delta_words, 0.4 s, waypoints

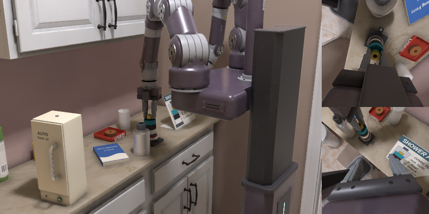R 116 406 1618, -55 82 -15, -26 0 97, 75. L -52 489 1515, 0 100 -1, -95 0 32, 27. Base. Camera 614, 0 29 96, 100 1 0

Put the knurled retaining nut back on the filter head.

R right 0 tipaway 0 L down 2 cw 52 tipright 1 close 6 B500500500
